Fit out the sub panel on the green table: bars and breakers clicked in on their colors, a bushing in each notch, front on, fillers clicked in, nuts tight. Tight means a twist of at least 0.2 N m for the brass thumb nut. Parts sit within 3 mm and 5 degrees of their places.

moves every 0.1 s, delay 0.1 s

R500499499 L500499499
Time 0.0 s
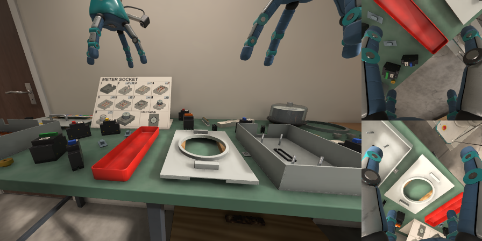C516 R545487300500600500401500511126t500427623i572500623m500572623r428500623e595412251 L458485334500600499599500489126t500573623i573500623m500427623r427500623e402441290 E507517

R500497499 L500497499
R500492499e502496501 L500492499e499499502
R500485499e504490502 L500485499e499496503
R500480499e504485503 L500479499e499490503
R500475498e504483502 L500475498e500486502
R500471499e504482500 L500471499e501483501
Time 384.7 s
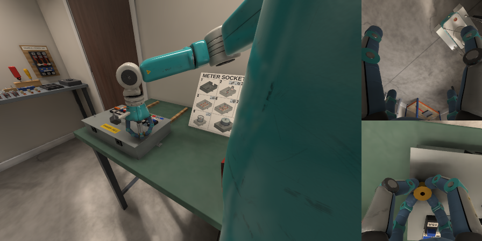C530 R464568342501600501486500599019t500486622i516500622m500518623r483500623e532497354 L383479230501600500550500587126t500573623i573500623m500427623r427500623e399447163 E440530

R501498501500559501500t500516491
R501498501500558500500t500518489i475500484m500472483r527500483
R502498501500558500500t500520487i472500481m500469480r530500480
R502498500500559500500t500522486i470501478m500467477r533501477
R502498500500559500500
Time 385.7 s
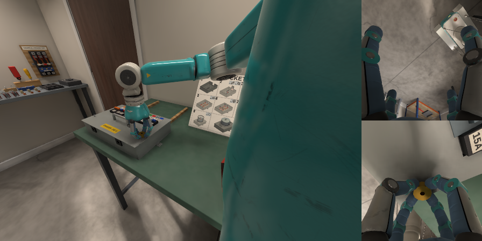C530 R463568343501600501590500457018t500486622i515500622m500517622r484500622e535507350 L383479230501600500550500587126t500573623i573500623m500427623r427500623e399446163 E440530

R502498499500558500500
R502498499500559500500
R502498498500559500500e502516491
R502498498500558500500
R502498498500558500500
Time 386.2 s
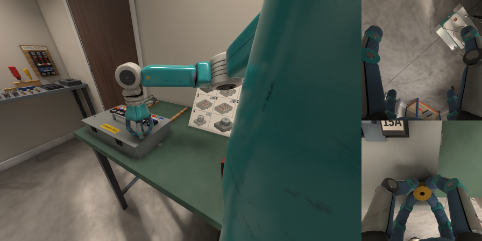C530 R464568343501600501504501400018t500486622i515500622m500517622r484500622e535515346 L383479230501600500550500587126t500573623i573500623m500427623r427500623e399446163 E440530

R502498499500559501500
R501498499500559501500
R501498499500558500500
R501498499500554500500
R501498499500535500500
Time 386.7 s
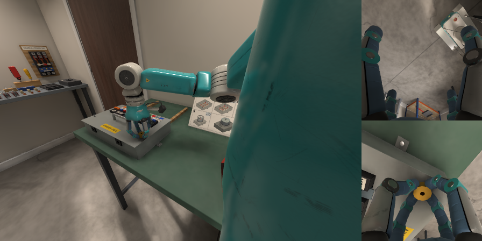C530 R464568343501600501415501447018t500486622i515500622m500517622r484500622e535523340 L383479230501600500550500587126t500573623i573500623m500427623r427500623e399446163 E440530

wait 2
Ri470501478r532501478
Ri470501478r532501478
Ri470501478r532501478
R501497500i470501478m499468477r532501477
Ri470501478m499468477r532501477
Rt500517490i476501485m499474484r525501484
Rt500516491i478502486m499476486r524502486
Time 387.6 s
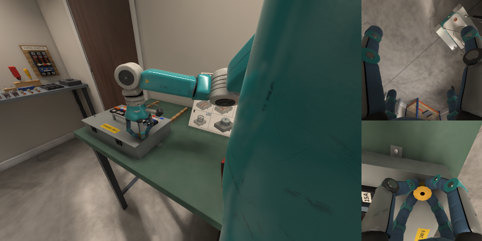C530 R464568343501600501410501457019t500486623i516500622m500518623r483500623e535523340 L383479230501600500550500587126t500573623i573500623m500427623r427500623e399446163 E440530

Ri478502486m499476486r524502486
Ri478502486m499475486r524502486
Rt500508496i488501494m500487494r513501494
R501497500500499500500t500500499i499500500m500499500r501500500
R501497500500495500500t500499500i501500500m500501500r499500500
R501498499500490500500t500497500i502500500m500502500r498500500
R501498499500478500500t500497500i503500499m500503499r497500499e501497503
R500498499500459500500t500497500r497500499
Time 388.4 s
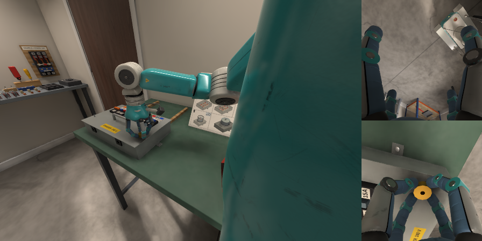C530 R464568343501600501419501442024t500483623i518500623m500520623r481500623e535522341 L383479230501600500550500587126t500573623i573500623m500427623r427500623e399446163 E440530

R500499499500446500500
R500499500500442500500t500497500m500501500r498500500
R501499499500442500500i502500501
R501498499500442500500
R501498499500442500500
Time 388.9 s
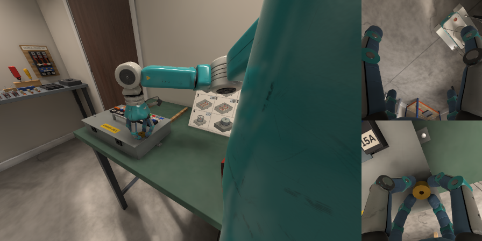C530 R464568343501600501509501400030t500479623i521500623m500522623r479500623e536514347 L383479230501600500550500587126t500573623i573500623m500427623r427500623e399446163 E440530

R500498499501442500500t500499501
R500499499501442500500t500499500
R501499499500441499500
R501498499500442499500
R501498500500442500500
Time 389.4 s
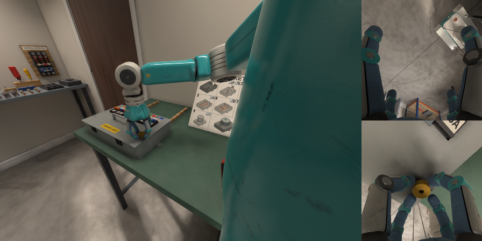C530 R464568343501600501587500451031t500478623i522500623m500522623r479500623e535507350 L383479230501600500550500587126t500573623i573500623m500427623r427500623e399446163 E440530

R500499499500442500500
R501499499500441500500e499492503
R501499499500441500500
R501498500500442500500
R501498500500442500500
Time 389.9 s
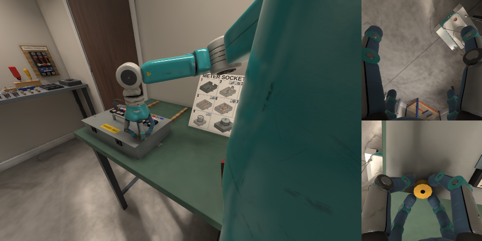C530 R464568343500600501584499554031t500478623i522500623m500522623r479500623e534502352 L383479230501600500550500587126t500573623i573500623m500427623r427500623e399446163 E440530

R501499499500442500500
R501499499501441500500
R501498500501441500500
R501498500500442499500
R500499499500442499500
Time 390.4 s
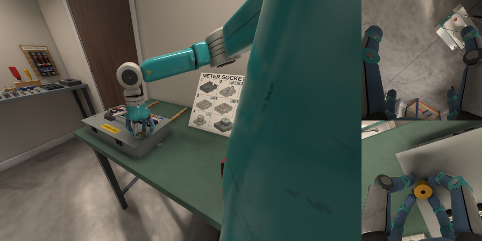C530 R464568343500600501482499598031t500478623i522500623m500522623r479500623e532496355 L383479230501600500550500587126t500573623i573500623m500427623r427500623e399447163 E440530

R500499500500441500500
R501498500500442500500
R501498500500442500500
R501499499500441500500
R501499499500454500500
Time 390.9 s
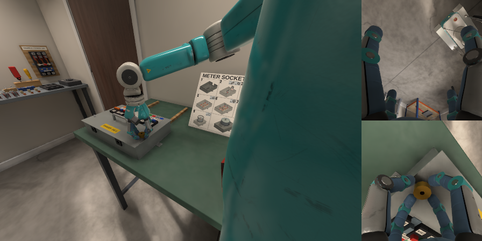C530 R464568343500600500405500530031t500478623i522500623m500522623r479500623e531492356 L383479230501600500550500587126t500573623i573500623m500427623r427500623e399447163 E440530

R501498500500477500500
hold
hold
R500499499
R500499499501501500500t500504500i495500500m500496500r504500500
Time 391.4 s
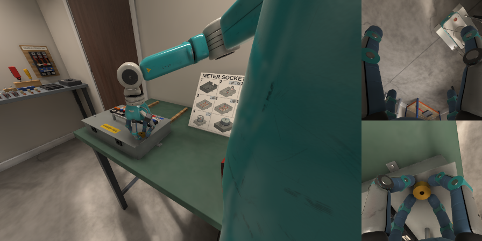C530 R464568343500600500401500510031t500478623i522500623m500522623r479500623e531491356 L383479230501600500550500587126t500573623i573500623m500427623r427500623e399447163 E440530

R500499500501502500500
R501499500500505500500t500504500
R501499499500510500500t500504500i495500500m500496500r504500500
R501499499500522500500t500504500i495500500m500496500r499500500
R501499499500541500500t500504500i500500499r499500500
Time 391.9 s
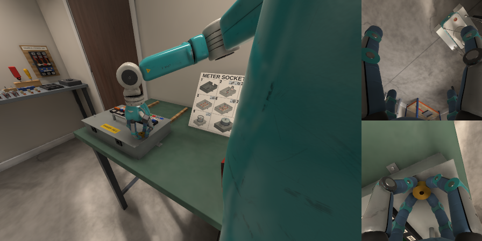C530 R464568343501600501404500528022t500483623i517500624m500518623r481500623e531492355 L383479230501600500550500587126t500573623i573500623m500427623r427500623e399447163 E440530

R501499499499554500500t500504498i493500496m500494497r508500497
R501499500500558501500t500512493i481500488m500481489r521500489
R501499500500558501500t500516490i475500485m500475485r527500485
R501499500500558500500r524500486
R501498500500559500500t500514492e503511497
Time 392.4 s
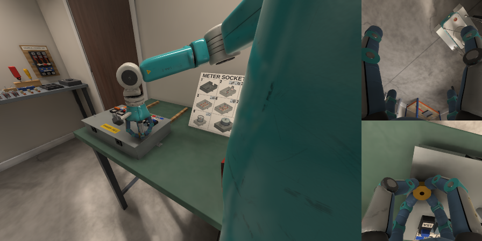C530 R464568343501600501475499597018t500485622i515500622m500517622r483500622e532495355 L383479230501600500550500587126t500573623i573500623m500427623r427500623e399447163 E440530

R501498500500559501500t500516490i474500483m500474483r526500483
R502498500500559501500t500518489i473500482m500473482r527500482
R502498499500558500500t500516490i474500484m500474484r526500484
R502498499500558500500t500517489i473500482m500473482r527500482
R502498499500559501500t500519487i470500479m500470479r530500480
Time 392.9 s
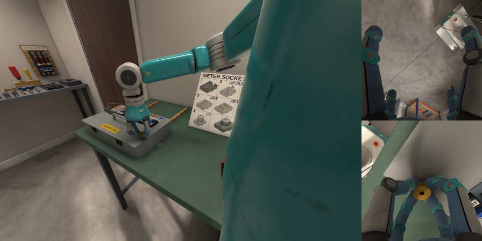C530 R464568343501600501574499568018t500485622i515500622m500517622r484500622e533501353 L383479230501600500550500587126t500573623i573500623m500427623r427500623e399446163 E440530

R502498499500559501500t500521487i469500478m500469478r531500479
R502498499500558500500r531500478
R502498499499559500500
R502498499500559501500
R502498499500558501500
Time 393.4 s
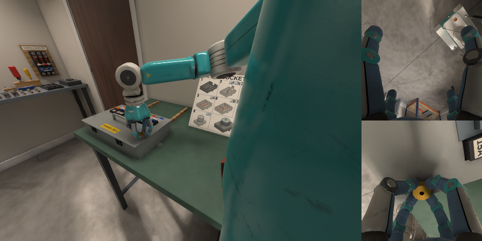C530 R464568343501600501594500466018t500485622i515500622m500516622r484500622e535506351 L383479230501600500550500587126t500573623i573500623m500427623r427500623e399446163 E440530

R502498499500558500500e502515492
R501498499500558500500
R501498499500559501500
R501498499500559501500
R501498499500558501500
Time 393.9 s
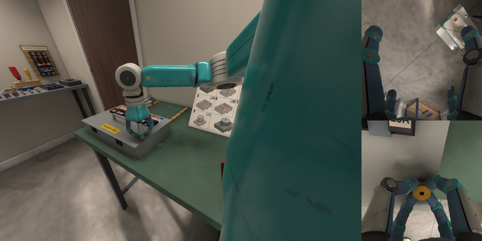C530 R464569343501600501515501401018t500485622i515500622m500516622r484500622e535514347 L383479230501600500550500587126t500573623i573500623m500427623r427500623e399447163 E440530

R501498499500559500500
R501498499499559500500
R501498499500559501500
R501498500500558501500
R501498500500545500500e498515488
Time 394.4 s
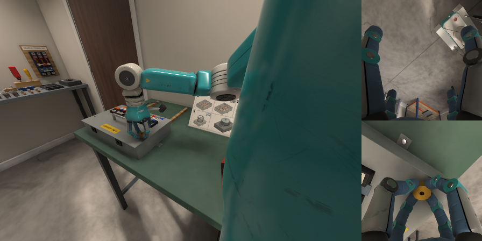C530 R464569343501600501420501441018t500485622i515500622m500516622r484500622e535522341 L383479230501600500550500587126t500573623i573500623m500427623r427500623e399447163 E440530

R501498500500523500500
hold
hold
R501498500500499500500t500516491i476501485m500475485r524501485
R501498500500497500500t500506497i491500496m500491496r509500496
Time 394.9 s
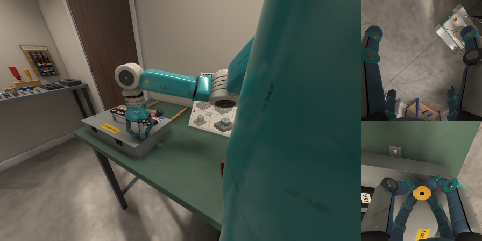C530 R464569343501600500409501458018t500485622i515500622m500517622r484500622e535524339 L383479230501600500550500587126t500573623i573500623m500427623r427500623e399446163 E440530

R501498500501492500500t500499500i501500500m500501500r499500500
R501498500501485500500t500498500i502500500m500502500r498500500
R500499500500468500500t500497500i503500500m500503500r497500500
R500499500500451500500t500497500i503500500r497500500
R500499500500443500500t500497500m500502500
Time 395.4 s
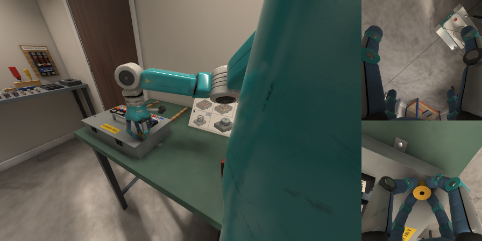C530 R464569343501600501438501422025t500482622i519500623m500520623r480500622e535520342 L383479230501600500550500587126t500573623i573500623m500427623r427500623e399446163 E440530

R501498499500442499500r499500500
R501498499500442499500i502500500r499500500
R501499499500441500500t500498500i502500500m500501500r499500500
R500499499500441500500i503500500m500501500r498500500
R500498499500442500500t500498500
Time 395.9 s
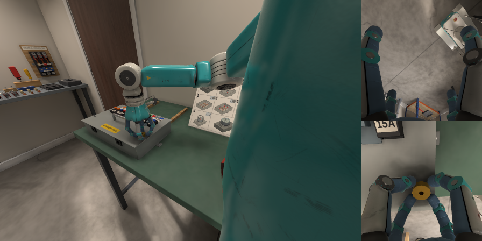C530 R464569343501600501540501408029t500479622i521500623m500522623r478500623e535511348 L383479230501600500550500587126t500573623i573500623m500427623r427500623e399446163 E440530

R500498499500442500500t500498500m500501500
R501498499500441500500t500499501
R501499500500441500500e499492504
R501499499500442500500
R501499499501442500500
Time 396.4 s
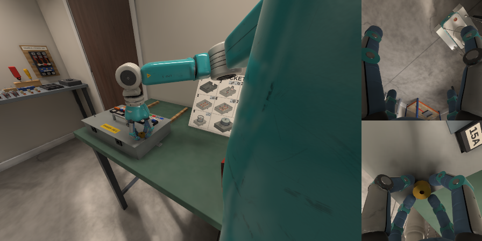C530 R464569343501600501600499492032t500477623i523500623m500522623r477500623e534505351 L383479230501600500550500587126t500573623i573500623m500427623r427500623e399446163 E440530

R501498499500442500500
R501498499500441499500
R501498500500442500500
R501499500500442500500
R500499499500442500500
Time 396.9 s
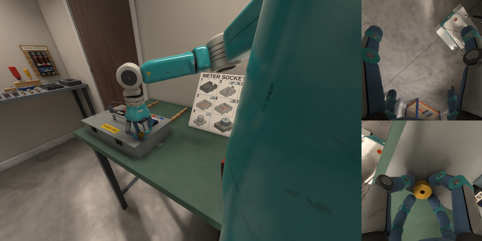C530 R464568343500600501554499584032t500477623i523500623m500522623r477500623e533499353 L383479230501600500550500587126t500573623i573500623m500427623r427500623e399446163 E440530

R500499499500441500500
R501498500500441500500
R501498500500441500500
R501498499501442500500
R501499499501442500500
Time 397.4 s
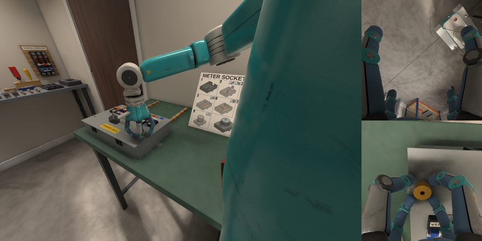C530 R464568343500600501451499587032t500477623i523500623m500522623r477500623e532494355 L383479230501600500550500587126t500573623i573500623m500427623r427500623e399446163 E440530

R501499500500442499500
R501499500500442499500
R500498500500445500500
R501498499500465500500
hold
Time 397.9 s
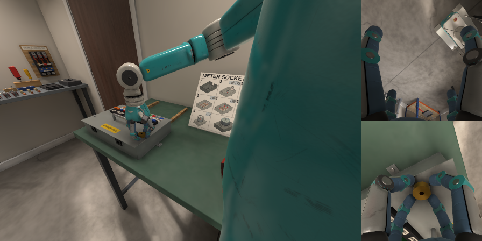C530 R464568343501600501401501512032t500477623i523500623m500522623r477500623e530491356 L383479230501600500550500587126t500573623i573500623m500427623r427500623e399446163 E440530

R501499499500498500500
R500499500
hold
Rt500505500i497500501m500497501r503500501
R501498499500501500500i496500501m500496501r504500501
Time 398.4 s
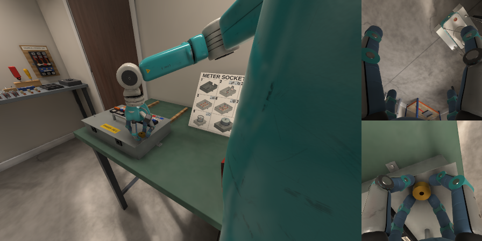C530 R464569343501600501401501510031t500478623i523500623m500522623r477500623e530491356 L383479230501600500550500587126t500573623i573500623m500427623r427500623e399446163 E440530

R501498500500503500500t500505500i495500500m500495500
R500498500500507500500t500505500i494500500m500494500r506500500
R500499500500515500500t500505500i494500500m500494500r506500500
R501499499500532500500t500501500i494500500m500499500r506500500
R501499499500548501500t500503499i497500499m500497499r503500499
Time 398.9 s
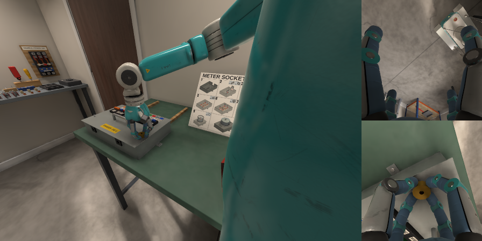C530 R464568343501600501407501536021t500483624i517500624m500518624r482500625e530492355 L383479230501600500550500587126t500573623i573500623m500427623r427500623e399446163 E440530

R501500499500556501500t500512494i485500491m500484491r516500491
R501500499500558500500t500520488i473500482m500471482r528500482
R501499500500558500500t500525483i467500474m500465474r534500474
R501498500500559500500t500524484i468500476r533500475
R501498500500559501500e504511497
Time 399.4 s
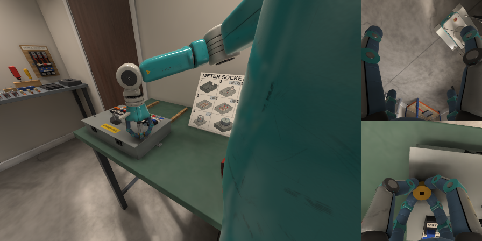C530 R464569343501600501475499597017t500485623i515500623m500516623r484500623e532495355 L383479230501600500550500587126t500573623i573500623m500427623r427500623e399446163 E440530

R501498500500558501500t500523485r532500476
R501498500500558501500
R501498500500558500500
R501498500500558500500
R501498500500558500500
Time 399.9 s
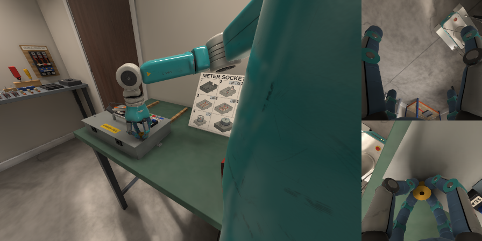C530 R464569343501600501573499568017t500485623i515500623m500516623r484500623e533500353 L383479230501600500550500587126t500573623i573500623m500427623r427500623e399446163 E440530

R501498500500558501500
R501498500500559501500
R501498499500559500500
R501498499500558500500
R501498499500558501500
